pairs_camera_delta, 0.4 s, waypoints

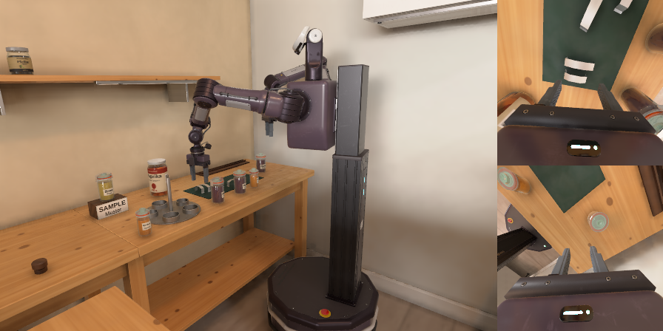R 116 -177 1713, 4 97 26, -32 -23 92, 38. L -234 65 1468, 4 97 25, 83 11 -55, 70. Base. Camera 494, -3 -97 -25

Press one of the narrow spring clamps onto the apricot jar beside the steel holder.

R: position x=+0 y=+0 z=+0 rotation rx=-0.1 ry=+0.0 rz=+0.0 | L: position x=-8 y=+4 z=+12 rotation rx=+0.3 ry=+6.5 rz=+1.6 | base forward=+0 left=+0 turn_left=+0.0
